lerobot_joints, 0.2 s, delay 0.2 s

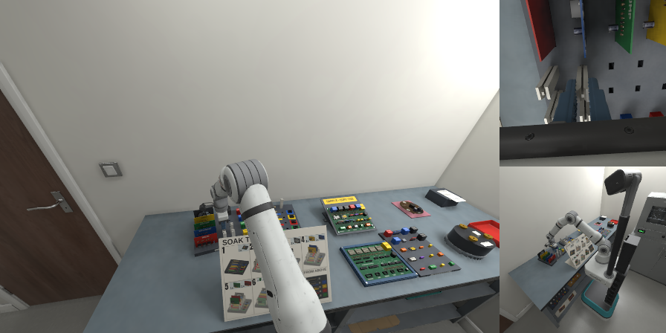R joints -17 46 89 0 45 -80, 635 182 94, 0 0 -100, 99 14 0, 13. Torso joints 583. Base. Camera 14 137 791, 86 -13 -49, -15 -99 0
{"j1.pos": -17.5, "j2.pos": 46.2, "j3.pos": 89.0, "j4.pos": 0.1, "j5.pos": 44.7, "j6.pos": -80.5, "grip.pos": 11, "t1.pos": 583.4, "forward.pos": 0.0, "left.pos": 0.0, "turn_left.pos": 0.0}

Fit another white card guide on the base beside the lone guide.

{"j1.pos": -15.8, "j2.pos": 39.4, "j3.pos": 87.6, "j4.pos": 0.0, "j5.pos": 52.9, "j6.pos": -81.9, "grip.pos": 0, "t1.pos": 583.4, "forward.pos": 0.0, "left.pos": 0.0, "turn_left.pos": 0.0}
